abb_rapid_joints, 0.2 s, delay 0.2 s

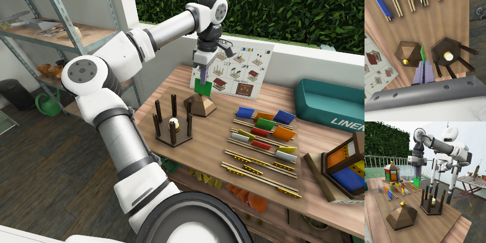R joints -52 110 77 92 70 101 63, 748 22 257, 1 0 -100, -95 30 -1, 2. Torso joints 638. Base. Camera 247 14 577, 65 12 -75, 18 -98 0
MoveAbsJ [-52.3,109.6,76.9,92.4,69.5,101.0,63.1], vmax, fine, tool0;
g_MoveTo 2.3;
Set_torso [638.0];
Set_base [0.0,0.0,0.0];

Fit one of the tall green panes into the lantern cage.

MoveAbsJ [-60.6,107.7,75.9,92.7,71.1,102.6,72.4], vmax, fine, tool0;
g_MoveTo 0.3;
Set_base [-0.2,-0.2,0.0];
